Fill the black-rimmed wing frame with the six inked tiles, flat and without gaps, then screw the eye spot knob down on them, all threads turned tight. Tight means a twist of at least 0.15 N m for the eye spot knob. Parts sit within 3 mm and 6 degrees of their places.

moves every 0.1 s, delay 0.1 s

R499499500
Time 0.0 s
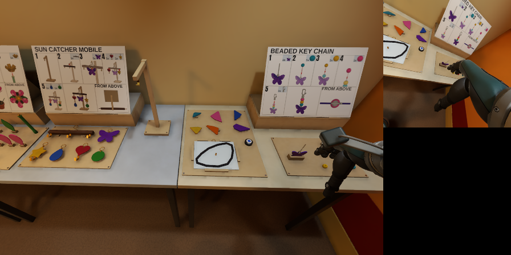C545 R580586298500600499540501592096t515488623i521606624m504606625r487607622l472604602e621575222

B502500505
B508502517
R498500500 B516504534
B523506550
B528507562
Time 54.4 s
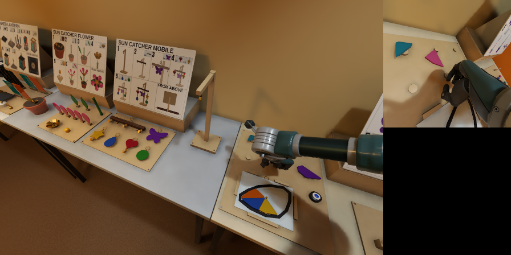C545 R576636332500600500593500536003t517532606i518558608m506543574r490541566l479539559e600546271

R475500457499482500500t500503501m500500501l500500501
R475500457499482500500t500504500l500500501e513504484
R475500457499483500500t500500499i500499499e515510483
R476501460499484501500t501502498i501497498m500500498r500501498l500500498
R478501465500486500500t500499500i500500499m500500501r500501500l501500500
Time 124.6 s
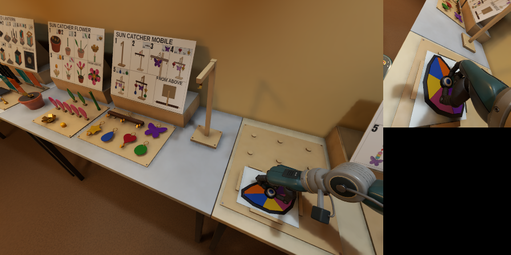C545 R566632304501600498428502570018t517524606i517570608m507545562r490543556l478542551e623552225

R499496500500471500500t500497500i500502499
R498497500500458500500t500497500i500502499
R497498500500448500500
R497499500500443501500
R497499500500441501500m500500501
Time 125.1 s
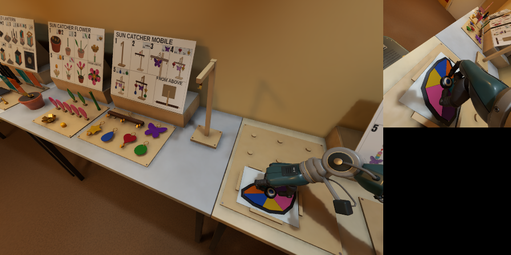C545 R566631304502600498402502520024t516521606i517574608m507545562r490543556l478542551e621556234

R497500500500440500500t500499500m500499505r500497503l500500503
R497500499500440499500m500499506r500498506l501498505
R498500499500441499500m500500506r500499505l501497506
R499500499500441499500m500500506r500500503l500499503e476494539
R499500499500440499500m500499505r500501504l500500502
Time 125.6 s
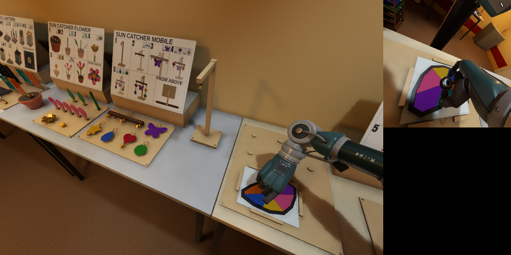C545 R565631304500600500436500423024t516520606i517574608m507544568r490540561l479540556e612559257

R499499499500440499500m500499504l500500502
R500500499500440499500e481486523
R501500499501440499500r500500502
R500499499501441499500l500499501e485472514
R500500499501441499500r500499501
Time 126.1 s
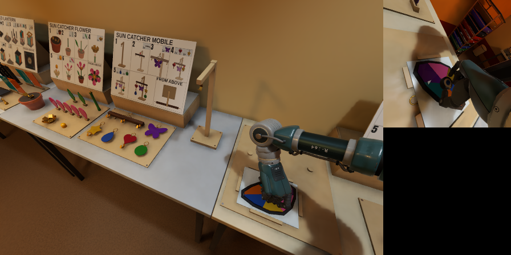C545 R565632303499600500539501408024t516520606i517574608m507543574r490541565l478540558e602554270

R500499500501441499500e496477501
R500500499500441499500
R500499499500441500500l501500500
R500499499500441500500
R500499500501441500500e522493470
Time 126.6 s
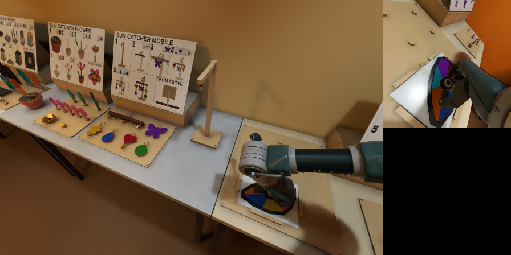C545 R566632303499600500600501492024t516520606i517574608m507543574r490540566l478539559e601542270

R500500500500441500500e534508455
R500501500500448500500e535519449
R500502500501457500500e532522448
R500501500501473500500e520517463
hold
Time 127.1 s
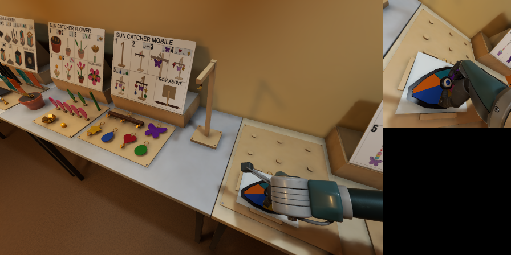C545 R566632303500600498562502579024t516520606i517574608m507543574r490540566l479539559e615545249

hold
hold
hold
hold
R499500500500499500500t500504500i500496500
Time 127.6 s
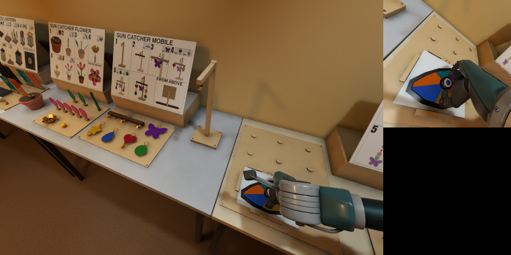C545 R566632303500600499554501584024t516520606i517574608m507543574r490540566l479539559e617548245

R499500500500498500500t501504500i501495500
R499500500500498500500
R499500500500498500500t500497500i501495500
R499501500500497500500t500501499i500498499
R499501499500500500500t500505499i500495498m500500498r500500498l500500498
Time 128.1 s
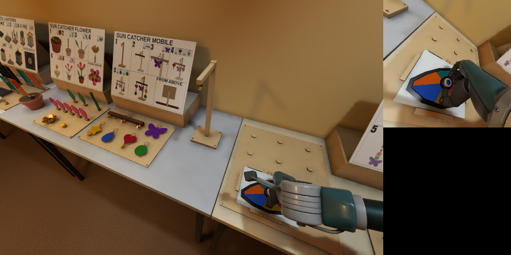C545 R566633303499600499552502586020t517522606i517570608m507543574r490540566l479539559e618548244

R499500499500515500500t501510498i501493497m500500497r500500497
R498500499500531500500m500500497l501500497
R498501500500545500500t501510497i501491497m500500497r500500497
R497501499500555500500m500500497r500500497l501501497
R497500499500559499500m500500497
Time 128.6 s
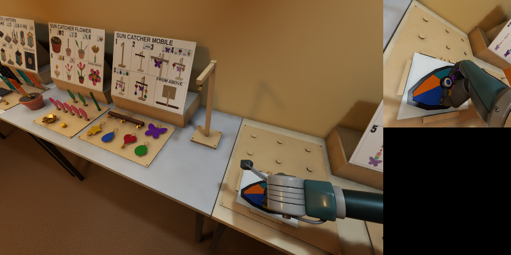C545 R566633303498600499580502560018t516523606i517568607m507543571r490540563l479539556e614551254

R497500500499560499500m500500497r500500497l500500498
R498500500499560499500m500500497l500500498
R498500500499560499500m500500497r500501497l500500498
R498500501500560499500
R499500501500560500500m500501498l500501499
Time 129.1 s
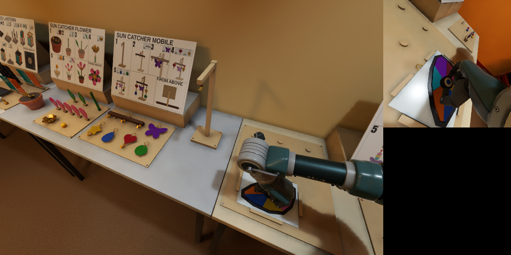C545 R565633303499600500591501457017t516524606i517569607m507544566r491540559l479540553e605563267

R499500501500561500500m500501498r499501499l500501499e495464510
R500500501500561500500
R501498502500561499500
R501500500500560501500t502508498r500501499l500501499
R501499500500560500500e518494477
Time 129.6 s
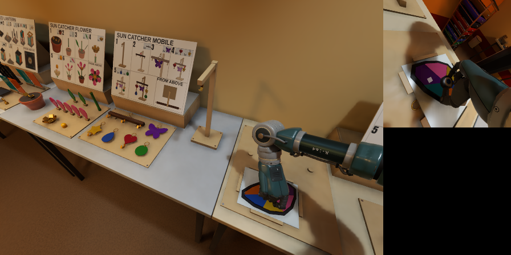C545 R565633303501600501504501400017t516525606i517569608m507545563r490542557l479541552e605558268

R501499500500561500500
R502499500500561500500
R502499499500560501500
R502499499500560501500
R502499499501560501500
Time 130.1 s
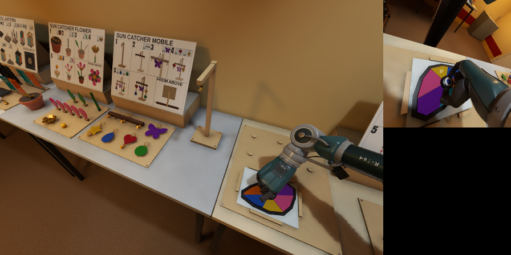C545 R565634304502600499413502451017t516525606i517569608m507545563r490542556l478542551e615558251

R501499498501558500500
R501499498501556500500
R501499498501549501500e507486466
R500499498501541501500
R499499499501528500500
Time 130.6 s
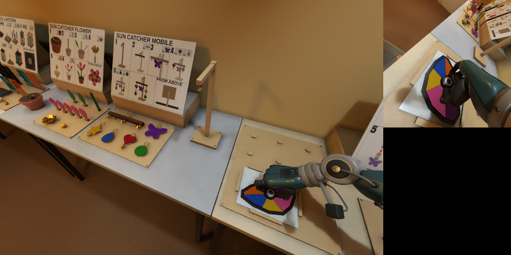C545 R566633304501600498412502547017t516525606i517570608m507545563r490542556l478542551e622554229

R499498499501513500500
hold
hold
R498499499t502507499i502490496r500501500
R498499499501501500500t501503499i501495498
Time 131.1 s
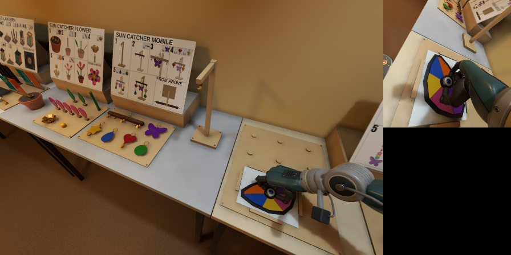C545 R566633304501600498427502568017t517525606i517569608m507545563r490542556l478542551e623550226

R498499499500502500500t500500499i500500501r500499500
R498499499500502500500t500499500i500501500r500499500
R499498499500500500500t500498500i500501500
R499497499500488500500t500497500i500502499
R499496500500473500500t500496500i500502499
